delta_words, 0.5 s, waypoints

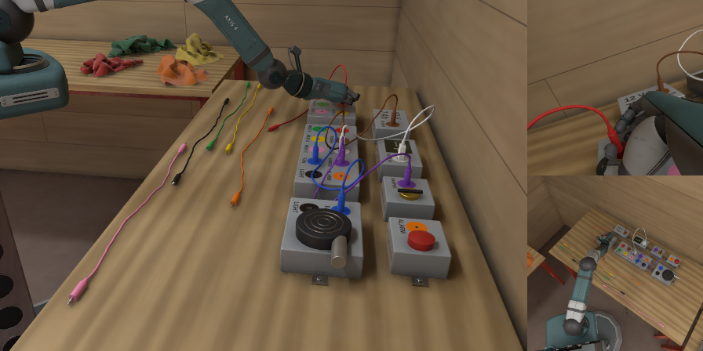R 221 418 1261, 49 51 71, 82 -1 -57, 10, tips 18 29 106, 18 66 108, 6 43 74. Base. Camera 481, 0 46 89, 100 0 0

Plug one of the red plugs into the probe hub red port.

R right 4 up 21 near 2 tipaway 2 cw 1 tipright 1 open 1t500499501i500500500m500500499 B500500500
